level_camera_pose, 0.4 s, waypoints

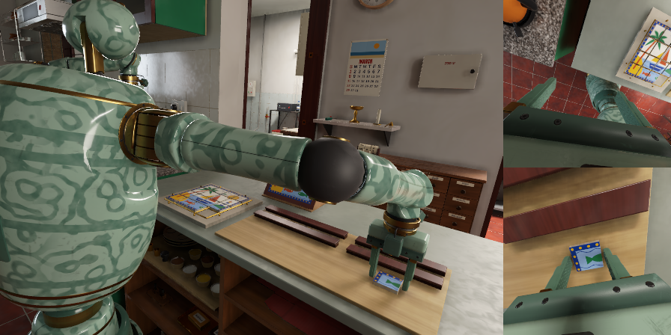R 332 386 554, 0 100 0, 78 0 -63, 59. L -454 118 1090, 0 100 0, 85 0 -53, 110. Base. Camera 413, 1 26 97, 100 -6 0
R583596388500600500578500437059 L387530522500600500585500447110 B500500500

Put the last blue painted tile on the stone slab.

R583597388501600500578499437045
